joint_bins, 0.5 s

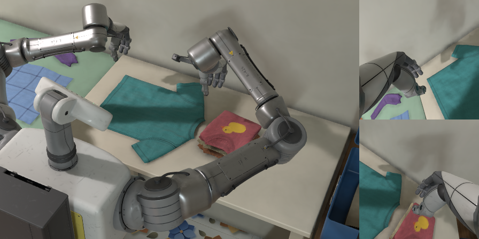R joints 76 48 -47 95 -123 91 -125, 673 -111 977, -1 0 -100, 100 0 -1, 32, tips 14 26 134, 25 74 136, 6 74 135, -11 75 131. L joints 65 58 -49 112 55 -86 61, 701 230 968, -1 0 -100, -100 0 1, 33, tips 14 -25 134, 25 -75 136, 6 -75 135, -11 -75 131. Torso joints 605. Base. Camera -679 -626 2219, 66 30 -69, 43 -90 2

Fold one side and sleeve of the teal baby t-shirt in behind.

128 93 119 78 106 106 115 74 129 127 128 128 128 128 128 128 128 128 128 128 118 117 116 109 110 148 124 73 128 128 128 128 129 128 128 130 128 128 128 128 137 128 128 128
